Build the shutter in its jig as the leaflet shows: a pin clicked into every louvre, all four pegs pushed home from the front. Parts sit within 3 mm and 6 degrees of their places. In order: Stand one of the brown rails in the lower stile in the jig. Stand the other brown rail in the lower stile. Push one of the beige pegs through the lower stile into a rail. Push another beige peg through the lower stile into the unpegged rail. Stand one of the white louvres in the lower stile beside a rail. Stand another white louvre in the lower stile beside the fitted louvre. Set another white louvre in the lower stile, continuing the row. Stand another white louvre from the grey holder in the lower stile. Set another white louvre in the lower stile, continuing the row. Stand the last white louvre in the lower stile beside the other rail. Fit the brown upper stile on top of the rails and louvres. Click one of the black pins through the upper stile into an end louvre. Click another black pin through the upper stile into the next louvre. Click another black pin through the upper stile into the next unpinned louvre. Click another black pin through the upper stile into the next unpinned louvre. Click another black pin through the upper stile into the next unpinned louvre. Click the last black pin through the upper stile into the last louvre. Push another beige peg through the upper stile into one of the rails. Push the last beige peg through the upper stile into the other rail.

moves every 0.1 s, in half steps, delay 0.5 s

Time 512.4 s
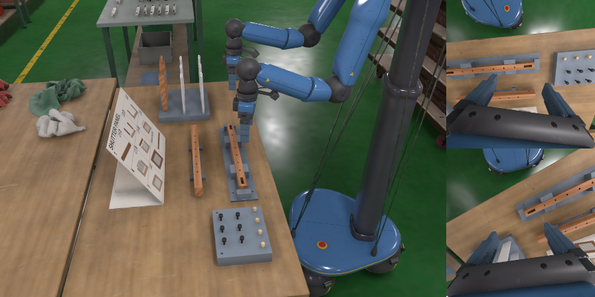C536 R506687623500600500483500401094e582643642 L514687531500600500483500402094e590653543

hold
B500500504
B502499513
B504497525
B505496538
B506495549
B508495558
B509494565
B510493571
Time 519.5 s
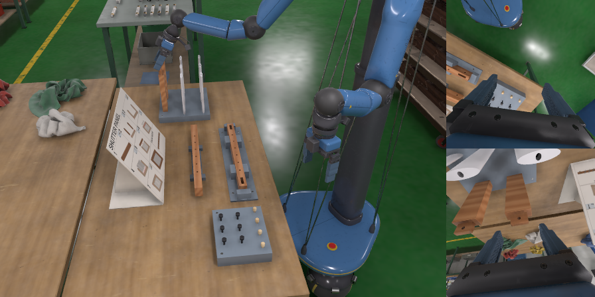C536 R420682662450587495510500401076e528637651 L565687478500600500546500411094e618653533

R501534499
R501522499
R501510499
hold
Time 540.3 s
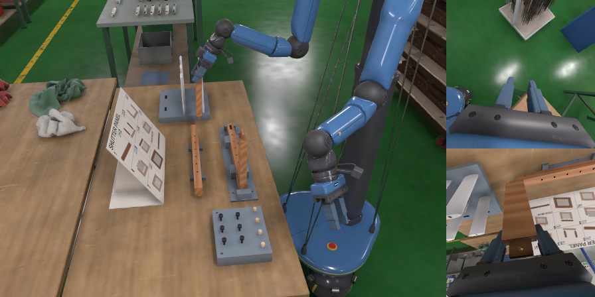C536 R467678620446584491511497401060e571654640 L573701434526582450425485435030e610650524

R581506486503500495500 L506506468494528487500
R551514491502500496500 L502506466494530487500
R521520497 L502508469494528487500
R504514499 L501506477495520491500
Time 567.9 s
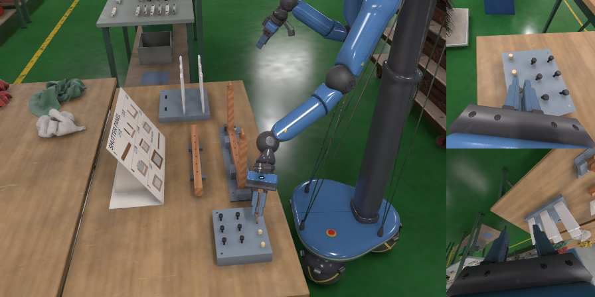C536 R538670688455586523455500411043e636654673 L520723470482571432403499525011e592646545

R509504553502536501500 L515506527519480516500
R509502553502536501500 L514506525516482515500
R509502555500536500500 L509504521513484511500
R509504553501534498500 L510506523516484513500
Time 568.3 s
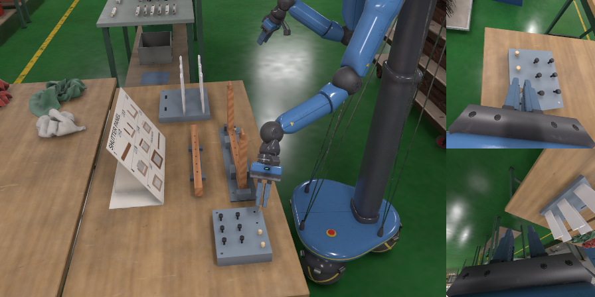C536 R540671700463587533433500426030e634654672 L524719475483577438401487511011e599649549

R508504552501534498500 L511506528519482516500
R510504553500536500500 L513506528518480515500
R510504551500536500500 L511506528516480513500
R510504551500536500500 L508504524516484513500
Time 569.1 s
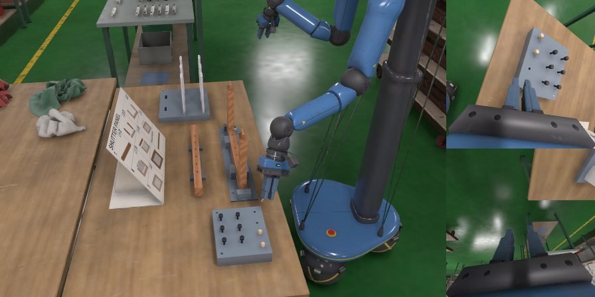C536 R544673724486587548404500472030e623655674 L530722486480587455409467476011e607652553

R508504550500534500500 L503504525515484512500
R508504546500532500500 L503506525516484513500
R508502540500530500500 L504508527518482515500
R506500528500520500500 L504508529518482515500
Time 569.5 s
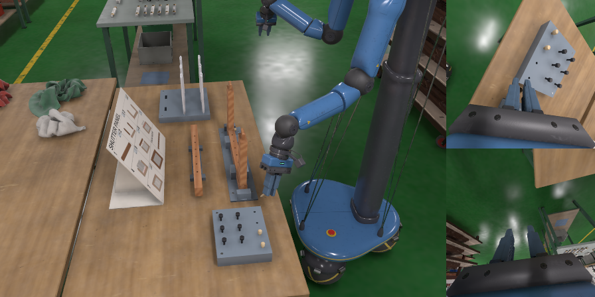C536 R546674735499587550400500499030e615654677 L531723492475590463417461460011e611653556

R504500517501512498500 L504508529518482515500
R502500507 L503508525516482515500
L502508522515484512500
L501508526516484513500
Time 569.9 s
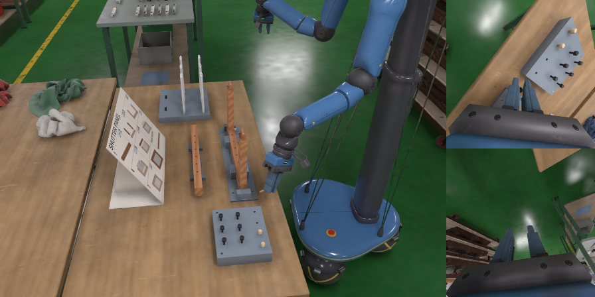C536 R548675746512587548403500524030e607652682 L532724498470591471428459444011e614654558

L498510527518480515500
L500510528518480515500
L501510526516484515500
L500510522516484515500
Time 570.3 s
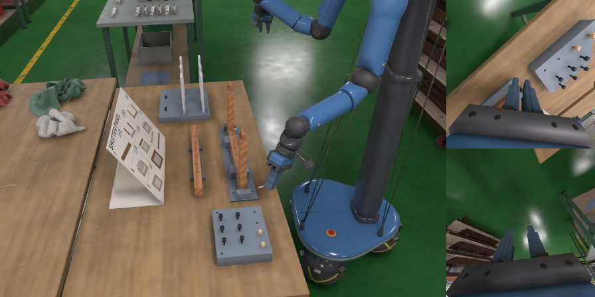C536 R548675749517587547405501533030e604651685 L533726504463591478442460430011e618654560

L500512522516484515500
L498512523518482515500
L497512525519480516500
L498512523516482513500
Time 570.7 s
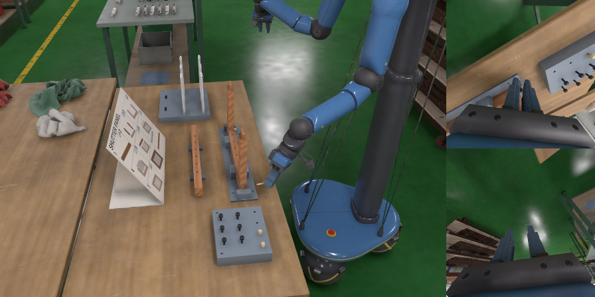C536 R548675749517587547405501532030e604651685 L533728510456588484457464417011e622654562

L497512518515486512500
L495514518516484515500
L497516520518480515500
L496518522519480516500
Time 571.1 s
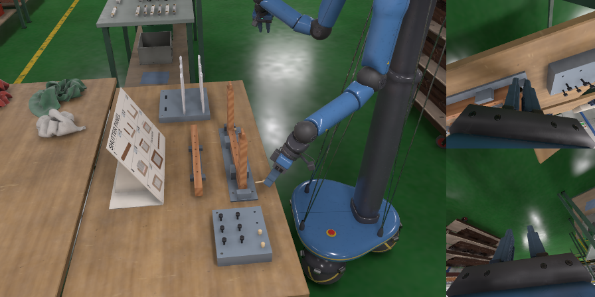C536 R548675749517587547405501532030e604651685 L532731515448585489473471408011e624655564

L497520520521478519500
L495520518521478519500
L493518517518482515500
L486512509512490509500
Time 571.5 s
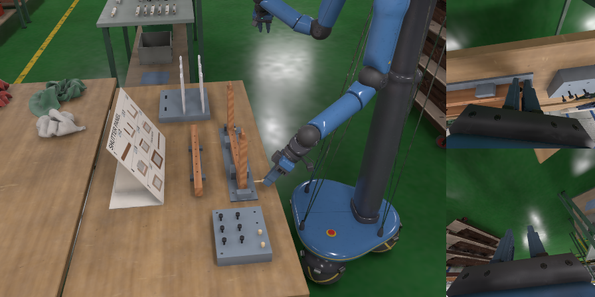C536 R548675749517587547405501532030e604651685 L532734519441580492488481403011e626655565

L480504501505494504500
L486500499
hold
L500500500
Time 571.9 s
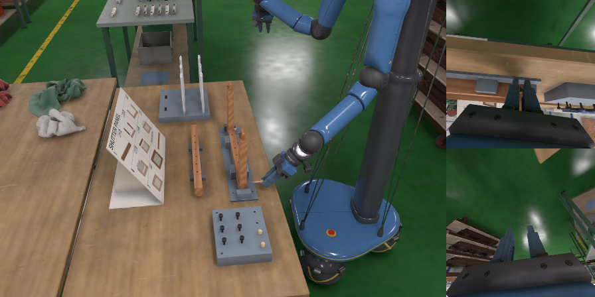C536 R548675749517587547405501532030e604651685 L530739524432573493506496400011e627655566

hold
hold
hold
hold
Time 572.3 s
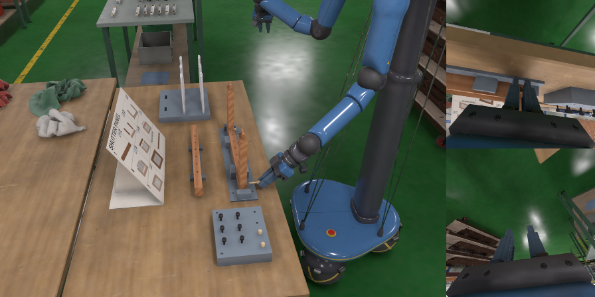C536 R548675749517587547405501532030e604651685 L527740524430571493510500401011e625655565

L497498501
L494498500
L490498498499500502500
L489498500
L489498500
L490500498500498500500
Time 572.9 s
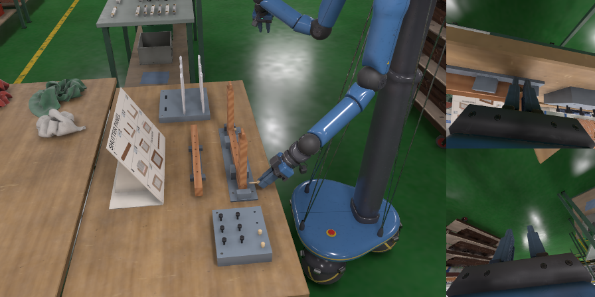C536 R548675749517587547405501532030e604651685 L527740524430571493510500400011e625655565

L490500498
L489498500
L489498500
L489500500
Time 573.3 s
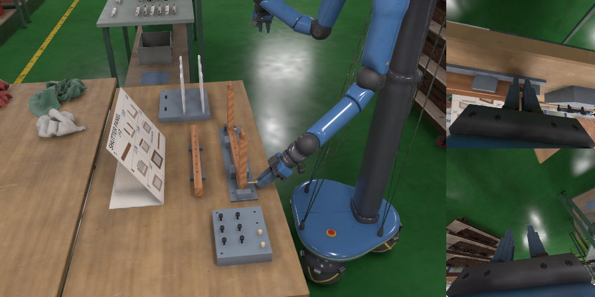C536 R548675749517587547405501532030e604651685 L525740524429570493510500400011e624655564

L488500498
L488500498
L489500500
L489500500
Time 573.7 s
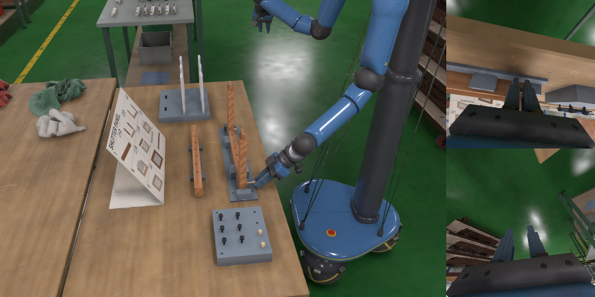C536 R548675749517587547405501532030e604651685 L523740524429570492511499401011e622654563

L490498498
L490498498
L489500500
L490500498
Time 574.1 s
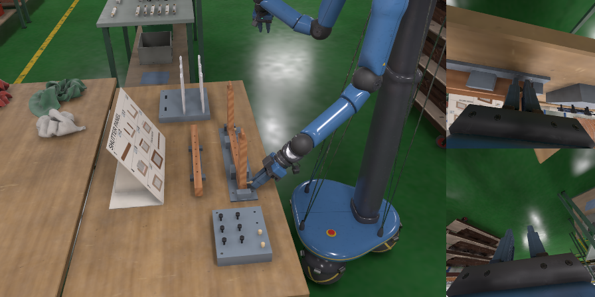C536 R548675749517587547405501532030e604651685 L520740524429570492511500401011e620654562

L492500499
hold
R500500500
hold
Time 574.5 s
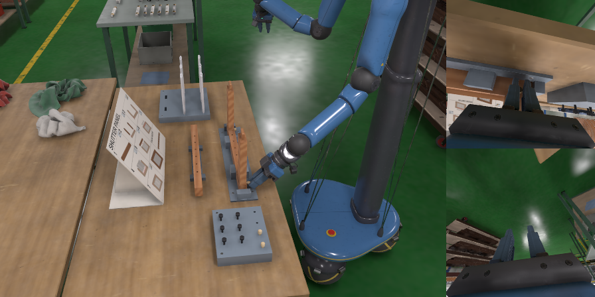C536 R548675749517587547405501532030e604651685 L518740524429570492511500401011e618654561

hold
L498500499
hold
hold
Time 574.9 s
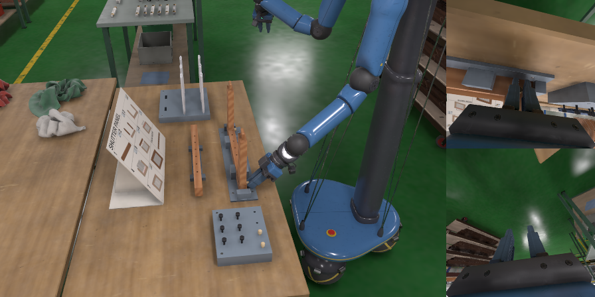C536 R548675749516587547405500532030e604651685 L517740523429570492511500401011e617654560

hold
L498500499500500500513
hold
hold
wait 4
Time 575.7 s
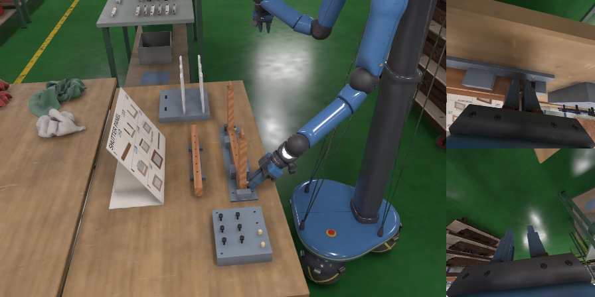C536 R548675749517587547405500532030e604651685 L517740523429570492511500401011e617654560

hold
hold
L502500501
L510500502
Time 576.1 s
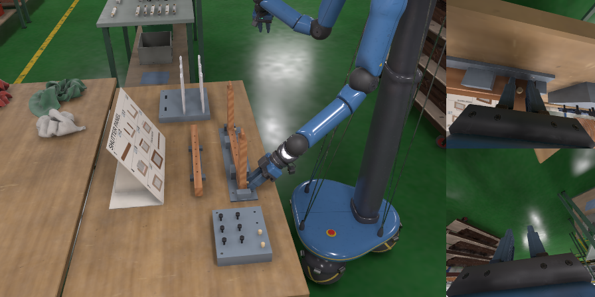C536 R548675749517587547405501532030e604651685 L517740523429570492511500401024e617654560

L521496502
L537482504
L547464505501500498500
L542438503501500496500
L527414502500500494500
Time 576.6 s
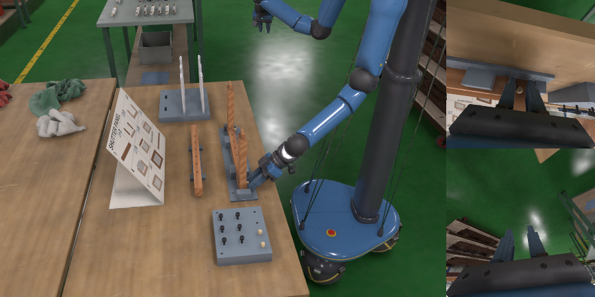C536 R548675749517587547405501532030e604651685 L517740523429570492511500401024e617654560

L518410503500500494500
L514420501500500494500
L511442500
L504464500501500498500
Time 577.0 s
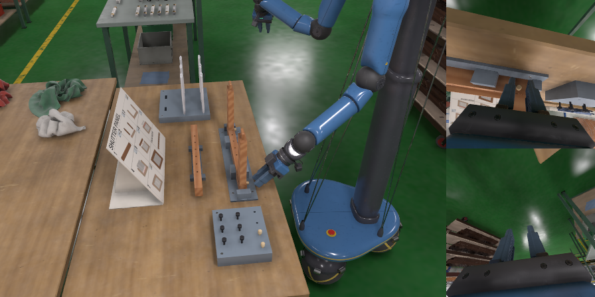C536 R548675749517587547405501532030e604651685 L524736524430571492511500401024e625655565

L502484501
hold
hold
hold
